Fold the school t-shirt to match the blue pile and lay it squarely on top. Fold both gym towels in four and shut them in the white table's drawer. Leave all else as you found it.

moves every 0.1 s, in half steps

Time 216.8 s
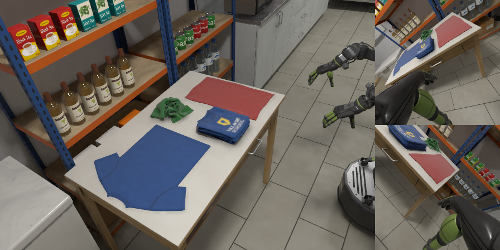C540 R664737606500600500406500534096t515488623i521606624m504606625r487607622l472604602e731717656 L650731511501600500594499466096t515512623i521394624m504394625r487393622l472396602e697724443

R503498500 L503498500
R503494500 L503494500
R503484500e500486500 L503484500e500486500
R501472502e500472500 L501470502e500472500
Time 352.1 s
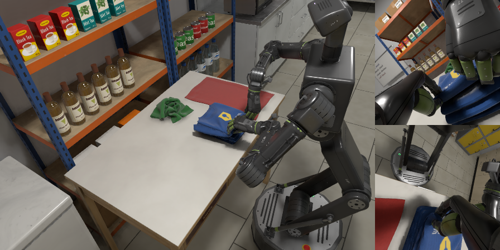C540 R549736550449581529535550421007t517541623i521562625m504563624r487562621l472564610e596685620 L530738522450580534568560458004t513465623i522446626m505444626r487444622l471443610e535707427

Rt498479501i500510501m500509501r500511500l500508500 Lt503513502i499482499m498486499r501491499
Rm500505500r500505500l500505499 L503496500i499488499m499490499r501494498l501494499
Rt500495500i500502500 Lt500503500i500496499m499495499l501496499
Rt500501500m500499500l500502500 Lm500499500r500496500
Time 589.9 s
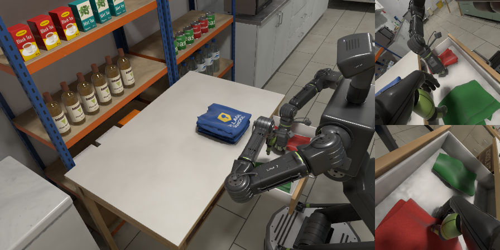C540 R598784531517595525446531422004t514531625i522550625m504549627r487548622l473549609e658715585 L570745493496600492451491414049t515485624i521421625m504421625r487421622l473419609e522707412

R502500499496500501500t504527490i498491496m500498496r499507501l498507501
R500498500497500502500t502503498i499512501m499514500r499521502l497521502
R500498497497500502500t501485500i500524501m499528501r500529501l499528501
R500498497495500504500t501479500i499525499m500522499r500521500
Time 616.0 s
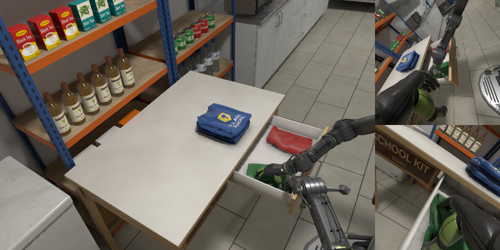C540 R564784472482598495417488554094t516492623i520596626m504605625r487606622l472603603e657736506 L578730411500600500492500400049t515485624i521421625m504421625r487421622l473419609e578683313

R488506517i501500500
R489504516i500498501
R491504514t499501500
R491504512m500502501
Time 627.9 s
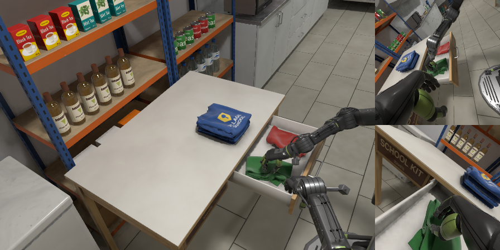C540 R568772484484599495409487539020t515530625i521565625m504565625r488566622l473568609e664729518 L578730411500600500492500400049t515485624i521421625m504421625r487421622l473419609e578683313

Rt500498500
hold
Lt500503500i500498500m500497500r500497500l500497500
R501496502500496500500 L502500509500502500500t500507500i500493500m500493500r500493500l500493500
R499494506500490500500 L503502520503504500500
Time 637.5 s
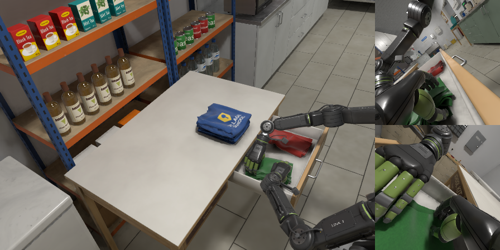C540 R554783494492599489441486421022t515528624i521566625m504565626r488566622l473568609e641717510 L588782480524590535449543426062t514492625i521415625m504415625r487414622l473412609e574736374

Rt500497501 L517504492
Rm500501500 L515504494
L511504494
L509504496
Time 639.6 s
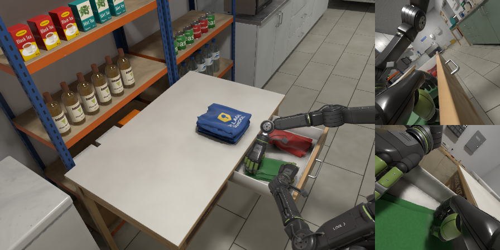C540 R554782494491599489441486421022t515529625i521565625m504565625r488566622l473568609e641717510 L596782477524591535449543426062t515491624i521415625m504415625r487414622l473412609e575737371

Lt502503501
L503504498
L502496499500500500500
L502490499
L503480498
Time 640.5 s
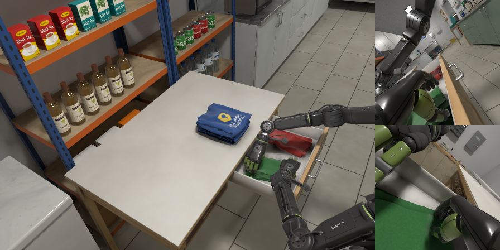C540 R554782494491599489441486421022t515528624i522565625m504565625r488566622l473568609e641717510 L596773476522592533449539424063t516493625i521415625m504415625r487414622l473412609e570732369

L488442487489494506500t499499500
L484444482489494506500
Ri499500500 L482448479489494506500
Rm500502500 L479454476489494506500
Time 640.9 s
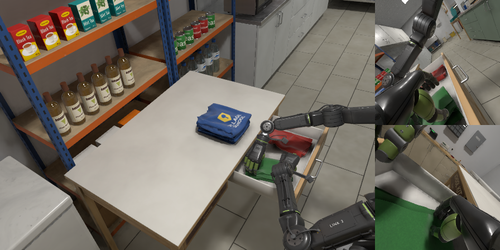C540 R554783494492599489441486421022t515528624i521565625m504565625r488566622l473568609e641717510 L592761473516595526451531418062t515492625i521415625m504415625r487414622l473412609e565724367

L482464479492496506500
L485472484495498504500e486474491
L491484492
Rt500496501 L498494497
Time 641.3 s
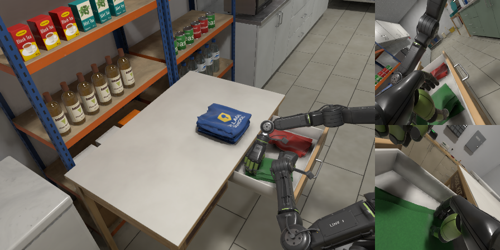C540 R554783494492599489441486421022t515528624i521565625m504566625r488566622l473568609e641717510 L588755469513596523452526416062t515492625i521415625m504415625r487414622l473412609e562719365

hold
hold
Rm499501501 L503506508498498501500
Ri501500500 L502514516498494501500
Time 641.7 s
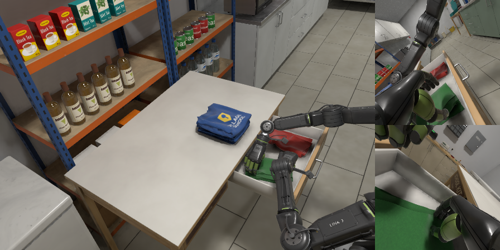C540 R554782494492599489441486421022t515528624i521565625m504566625r488566622l473568609e641717510 L588756470513597522453526416062t515492625i521415625m504415625r487414622l473412609e562719365

L502522523500490500500
L502530526500490500500
Rm500501500 L502536526498488501500
L504538525498486501500
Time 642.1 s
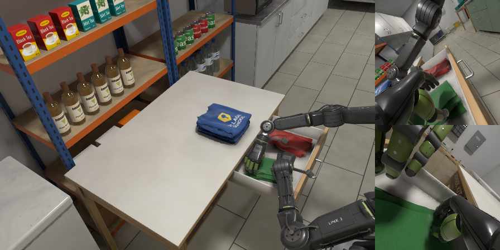C540 R554782494492599489441486420022t515528624i522565625m503566625r488566622l473568609e641717510 L588763475511597522460525412062t515492625i521415625m504415625r487414622l473412609e563723369

Rm501501500 L504540522498486501500
Rt500497502 L503544518498486501500
Ri499500500 L505546514500488500500
L506544508
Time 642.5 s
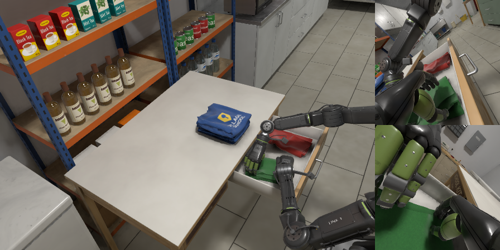C540 R554782494491599489441486421022t515529625i521565625m504566625r488566622l473568609e641717510 L589773479509597522469524408062t515492625i521415625m504415625r487414622l473412609e567728372

Rm500500501 L504540505501498502500
Rt500496500 L502536503500498503500
L503532500
L503524500500500500500
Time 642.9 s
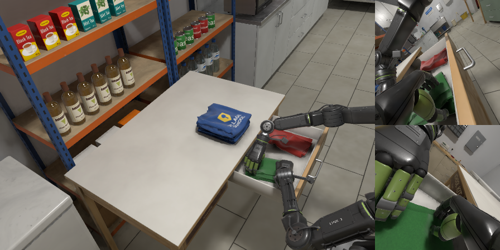C540 R554782494492599489441486421022t515529625i521565625m504565626r488566622l473568609e641717510 L589781480508597522469524408062t515492625i521415625m504415625r487414622l473412609e569731373

L503512500
hold
Rt500496500
Rm500501500
Ri501500500 L500500500
hold
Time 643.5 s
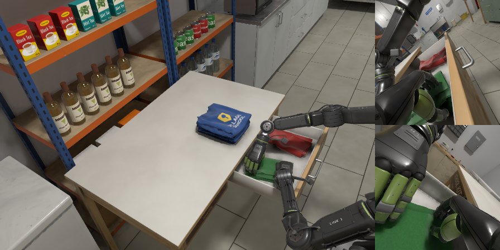C540 R554782494491599489441486421022t515528624i521565625m504566625r488566622l473568609e641717510 L589782480508597522469524408062t515492625i521415625m504415625r487414622l473412609e570732373

Rt499495501 L502502499
L502502499
L502504499
Rm499500500 L500504500
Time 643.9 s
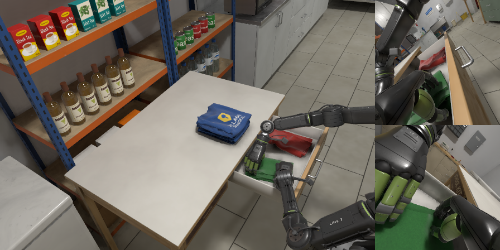C540 R554782494491599489441486421022t515528624i522565625m504565625r488566622l473568609e641717510 L589783480508597522469524408062t515492625i521415625m504414625r487414622l473412609e570732373

L501504502
Ri499500500 L503502500
L502502499
Rt500496501 L502504499
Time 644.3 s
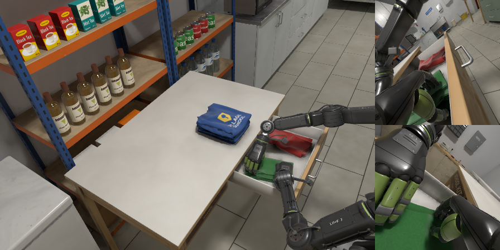C540 R554782494491599489441486420022t515528624i521565625m503565625r488566622l473568609e641717510 L589784480508597523469524408062t515492625i521415625m504414625r487414622l473412609e570732373

Rm501501500 Lm501501501
L502502499
L500502500
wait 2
L502502499t500495500i500506500m500506500r500506500l500506500
L501502494503500500500t500489500i500512500m500512500r500512500l500512500
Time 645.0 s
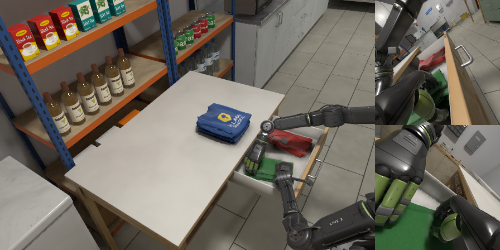C540 R554782494491599489441486421022t515528624i521565625m504566625r488566622l473568609e641717510 L589784480508597523469524408061t515491625i521415625m504415626r487415622l473413609e571732373

Ri501499500 L500504493504500499500t500489500i500512500m500513500r500512500l500511500
L498502491504500499500t500490500i500505500m500506499r500505500l500504500
L498502491506500498500t500497500i500504500m500506499r500504500l500504500
L498504491506500498500t500497500
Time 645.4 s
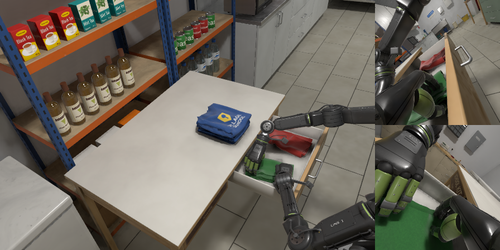C540 R554782494491599489441486421022t515528624i522565625m504566625r488566622l473568609e641717510 L589784479509596527469528409040t515479625i521426625m504424626r487425622l473423609e571733371

Rm500500501 L497504490506500498500t500495499i500504499m500503499r500506500l500506500
L499504488506500498500t501482495i500510498m500507498r500506500l500505500
L500504490508500497500t503473491i500515496m500510497l500504500
Ri499500500 L500502490509500496500t502480494i500511497m500508498r500504500l500503500
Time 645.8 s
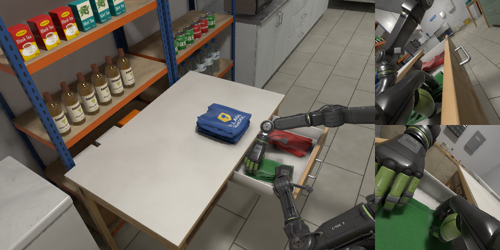C540 R554782494491599489441486421022t515528624i522565625m504565626r488566622l473568609e641717510 L588785477510594532470534411020t516466621i521434624m504429624r487431622l472430609e571733367

Rm499500500 L497502490509500496500t501493498i500506499m500506499r500504500l500503500
L500504493t500500501i500503500m500504500r500504500l500503500
L502504496t500503502i500502501m500503501l500503500
Rm500501500 L500504497500500500500t499504502r500504499l500503500
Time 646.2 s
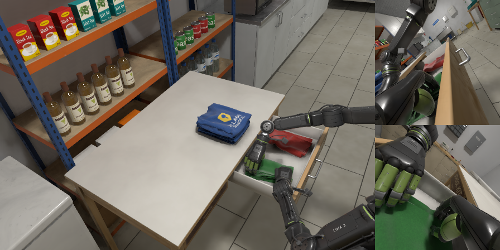C540 R554782494491599489441486420022t515528624i521565625m503565625r488566622l473568609e641717510 L588785476512592536470538412018t516466622i521434625m504431625r487433622l472433609e572733365

Lt499503501r500505499l500503500
Ri500501500 Lt499502501m500503500l500503500
Li500501500
Lt500501500
Ri501500500 Lr501503500
R503504500m501501500 L502500499
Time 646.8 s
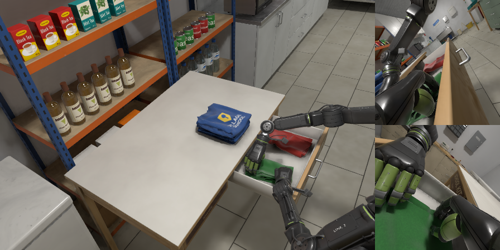C540 R554782494491599489441486421022t515528624i521565625m504565625r488566622l473568609e641717510 L588785476512592537470539413023t516472624i521435625m504432626r487437622l472437609e572734365

R504494499 L502490499t499502500i500498500m500500499r500499500l500497500
R504480499t499496501 L502478499t499506501i500493501m500496500r500493500l500491500
R504468499 L503464498t499508501i500491501m500494500r500488499l500487500
R507456500500502500500 L502454499i500492500m500494500r500491499
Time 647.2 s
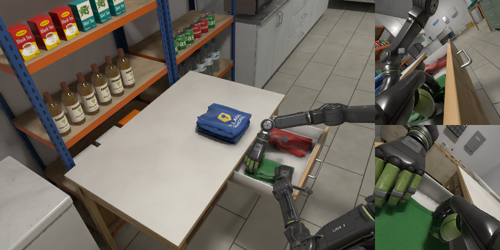C540 R555779494492599489441486420025t515525625i522565625m505566625r488566622l473568609e643716512 L588781476512592536470538412033t515477624i521430626m504429626r487431622l472429610e571732364

R511450502500510500500t500501500m499499500 L500444497m500497500r500494499l500494500
R518450507500518500500t500503499i499500500 L501442494r500498500
R528448514498522501500 L500442493496496501500
R538448521498524501500e559474555 L498442491491494502500
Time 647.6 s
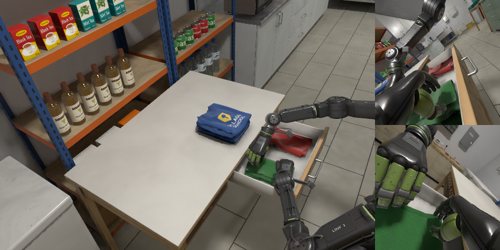C540 R558769496491599490432486428023t515527625i521565625m504565625r488566622l473568609e651713522 L587769475511593535471537412040t514480625i521425625m504426625r487425621l472423610e568728362

R546448528500526500500t500501500 L496442485490492503500
R554450532500528500500 L494442475487492502500
R558454531500528500500 L492442466487492502500
R562460529497528500500 L490444460488492501500
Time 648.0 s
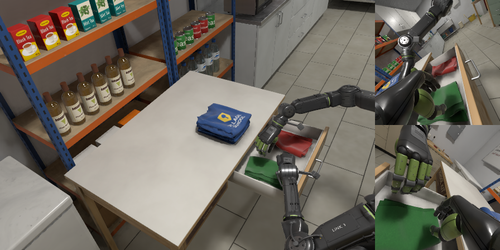C540 R569759503488599492419486443022t515528625i521565625m504565625r488566622l473568609e667706533 L586757470508596527476528407040t514480625i521425625m504426625r487425622l472423610e565723360

R560464523497526502500 L487446452488492501500
R559470518496526505500 L486450445487492502500
R560474513498524507500 L485454441488492504500
R562478509498524507500 L486460438490492503500
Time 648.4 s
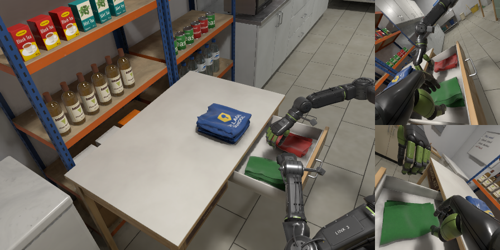C540 R582752507483598493410482460022t515528625i521565625m504565625r488566622l473568609e684702538 L582747458504598519482520404040t514480625i521425625m504426625r487425622l472423610e562715352

R561480504498522507500 L483464438488494501500
R560482503498520507500 L483468438488494501500
R556488501496518505500 L483472440491494502500
R550490500496518505500 L486478445491494502500
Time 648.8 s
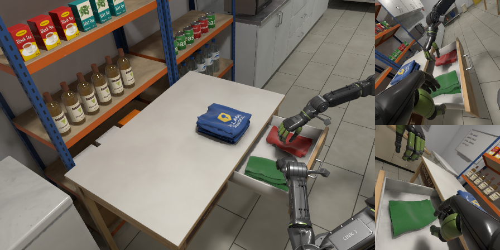C540 R594749508477597494406477475022t515528625i521565625m504565625r488566622l473568609e700699539 L578740445502599512486513402040t514480625i521425625m504426625r487425622l472423610e562707342

R542492499498514504500 L488484451491496502500
R533496498500510503500 L491488462
R519498498 L494494479497498500500
hold
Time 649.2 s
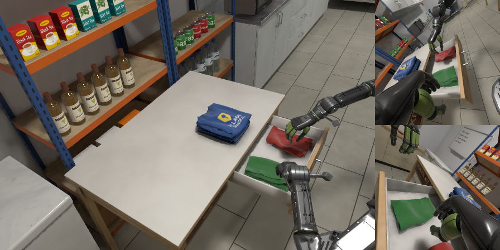C540 R601748508474597495405474482022t515528625i521565625m504565625r488566622l473568609e708698538 L576738437501600508489508401040t514480625i521425625m504426625r487425622l472423610e564702335

L499498498
hold
R500498497t500497500i500503500m500503500r500503500l499503500 L502498499
R498498487500494497500
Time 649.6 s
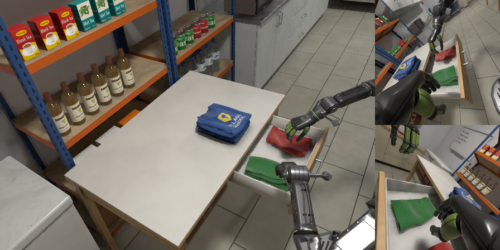C540 R601748508475597495405474482023t515528625i521566625m504566625r488566622l473569609e708698538 L576738437501600508489508401040t514480625i521425625m504426625r487425622l472423610e564702335

R494500475502488496500
R488502464504482492500l500501500
R486504458506478491500e454502505
R482508453506474491500e445502504
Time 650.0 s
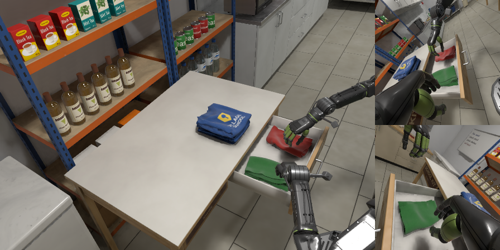C540 R599749501480598495407479470028t515525625i521568625m504568625r488569622l472571609e701699539 L576738437501600508489508401040t514480625i521425625m504426625r487425622l472423610e564702335

R480514450504472489500
R479518448506470488500
R480522450508468487500
R481526452508466487500
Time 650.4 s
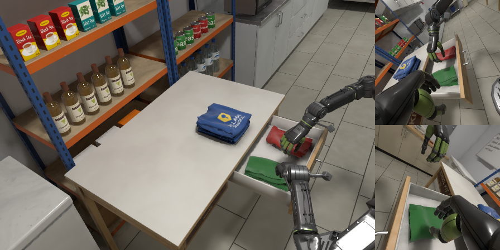C540 R594753491490599496415490449028t515525625i521568625m504568625r488569622l472571609e687701539 L576738437501600508489508401040t514480625i521425625m504426625r487425622l472423610e564702335

R482528453506464488500
R482530456506466488500
R483534460507468490500
R485536466508468491500
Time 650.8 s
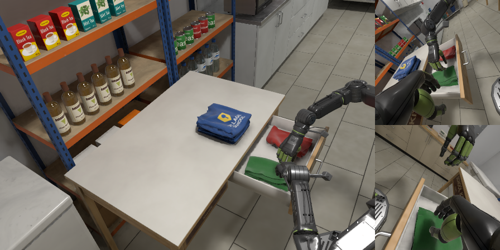C540 R590760482500600500430500429028t515525625i521568625m504568625r488569622l472571609e672704535 L576738437501600508489508401040t514480625i521425625m504426625r487425622l472423610e564702335

R488540471507470492500
R490542477506474495500
R493542480508478497500e459512478
R495536484506482495500
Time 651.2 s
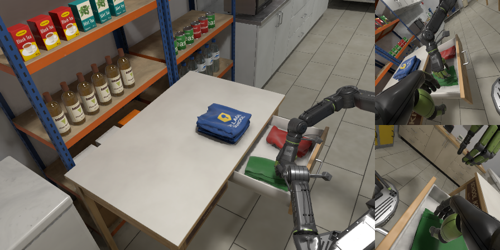C540 R588770477504600506446507416028t515525625i521568625m504568625r488569622l472571609e662707531 L576738437501600508489508401040t514480625i521425625m504426625r487425622l472423610e564702335

R494526489503486498500
R498514494502492499500
hold
R503498500
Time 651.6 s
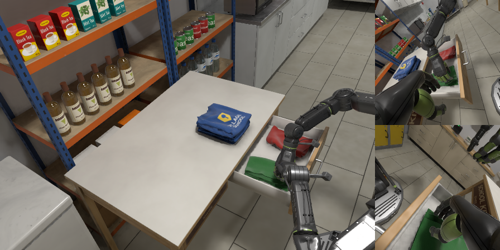C540 R587773475505600508452510413028t515525625i521568625m504568625r488569622l472571609e659709528 L576738437501600508489508401040t514480625i521425625m504426625r487425622l472423610e564702335

hold
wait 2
R501504502501498502500
R501508502501496502500
R503512500500494500500
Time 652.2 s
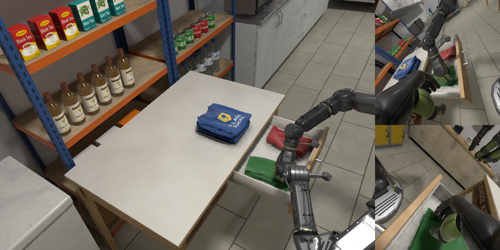C540 R587775475505599509453510412028t515525625i521568625m504568625r488569622l472571609e659709528 L576738437501600508489508401040t514480625i521425625m504426625r487425622l472423610e564702335

R503514500500492500500
R501516502500492500500
R501516502500492500500
R501514502500492500500
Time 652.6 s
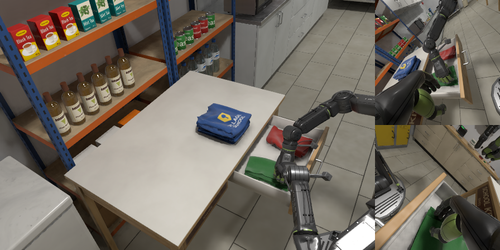C540 R587778476504599509458510410028t515525625i521568625m504568625r488569622l472571609e658711527 L576738437501600508489508401040t514480625i521425625m504426625r487425622l472423610e564702335

R501510502
R503504500501498502500
R503500500
hold
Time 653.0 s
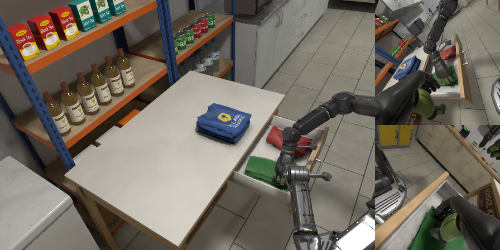C540 R587780476504599510460510409028t515525625i521568625m504568625r488569622l472571609e658712526 L576738437501600508489508401040t514480625i521425625m504426625r487425622l472423610e564702335

hold
R503500500
R503502500
R501504502
R501504502
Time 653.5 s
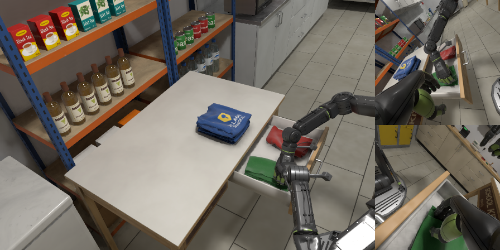C540 R587781476504599510460510409028t515525624i521568625m504568625r488569622l472571609e658712526 L576738437501600508489508401040t514480625i521425625m504426625r487425622l472423610e564702335

R502504499
R502504499
R503506500
R503506500
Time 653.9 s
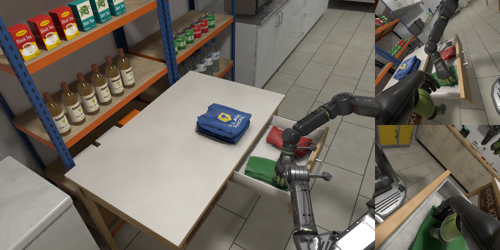C540 R587782476504599510460510409028t515525624i521568625m504568625r488569622l472571609e658713526 L576738437501600508489508401040t514480625i521425625m504426625r487425622l472423610e564702335

R503504500
R503504500t501500500i501500500m501501500
hold
hold
Rm500501501
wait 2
R503504498t500505500i500495500m500496500r500495500l500495500
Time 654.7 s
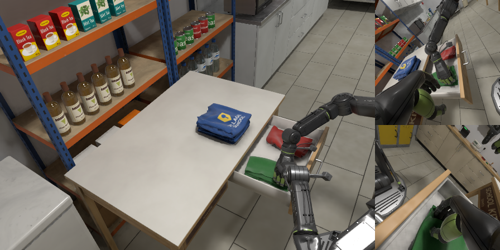C540 R587782476503599510460510409028t515525624i522568625m504568625r488569622l472571609e658713526 L576738437501600508489508401040t514480625i521425625m504426625r487425622l472423610e564702335

R502504496500500497500m500495500
R501504494504500495500t500505500r500495500l500495500
R500502493505500496500t500506500i499495500m500495500r500495500l500495500
R500504493506500498500t501508498i499497499m500499500r500495500l500495500
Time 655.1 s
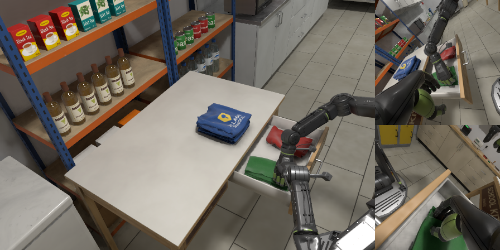C540 R586783475505599511460513409020t515527625i521563625m504563625r488563622l472565609e656713525 L576738437501600508489508401040t514480625i521425625m504426625r487425622l472423610e564702335

R500504493508500497500t502523493i499490497m500496498r500495500l500495500
R500502493508500497500t503533486i499484494m500492497r500495500l500495500
R501502494506500498500t502527489i500487496m500494498
R500502497503500498500t502515493i500492497
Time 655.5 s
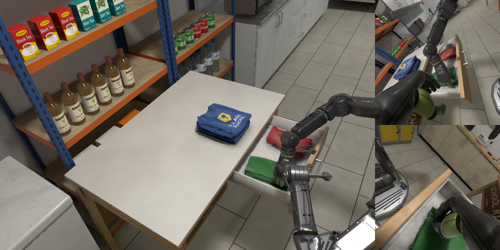C540 R586783474507598516460518410000t516543621i520556624m504556623r488557622l472559609e653712523 L576738437501600508489508401040t514480625i521425625m504426625r487425622l472423610e564702335

R502502499t501511496i500493498m500499500l500499500
Rt500507498i500495499m500500501r500498500l500499500
Rt500504499i500496499m500501501l500498500
Rt500501500i500497500m500501501r500498500
Rt499499501i500498500m500501501r500498499l500498500
Rt499498501i500499500
R503500500t500506498i499495498m500499500
Rt501517493i499489496m500496499r500499500l500499500
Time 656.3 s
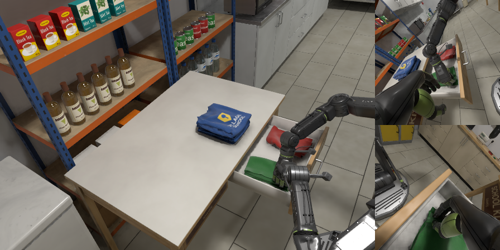C540 R585783473508598517460518410000t516541622i521556625m504556624r488554621l472556609e653712523 L576738437501600508489508401040t514480625i521425625m504426625r487425622l472423610e564702335

R503502500t503527486i499484493m500493497
Ri499484493
Rt503526486i499483493m500494497r500499500l500499500
R503500500
Rm501494498r500498500l500499500
R503498500t503526486l500499500
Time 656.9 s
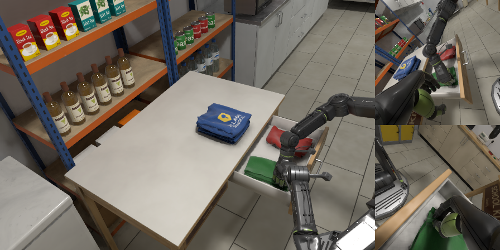C540 R585783473508598517460518410000t517543622i521556625m504554623r488552621l472554609e652712523 L576738437501600508489508401040t514480625i521425625m504426625r487425622l472423610e564702335

Ri499482492m501493497
Rt503527486
Ri497483493l500499500
Ri492485494r500499500
